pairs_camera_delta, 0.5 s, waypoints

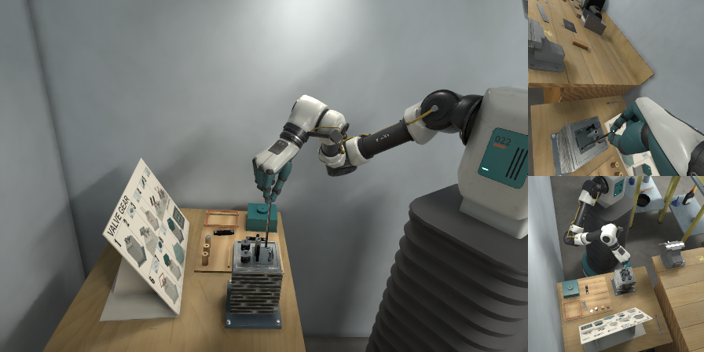R 16 51 776, -14 91 38, -71 17 -68, 0, tips 15 40 124, 16 55 125, 7 45 63, -10 43 56, -22 42 51. Base. Camera 698, 8 -90 -43

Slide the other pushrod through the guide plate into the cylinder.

position x=+3 y=+0 z=+1 grip=+1 thumb thumb_x=+3 thumb_y=+10 thumb_z=-3 index index_x=+2 index_y=-11 index_z=-4 middle middle_x=+0 middle_y=+0 middle_z=+0 ring ring_x=+0 ring_y=+0 ring_z=+0 little little_x=+0 little_y=+0 little_z=+0 | base forward=+0 left=+0 turn_left=+0.0
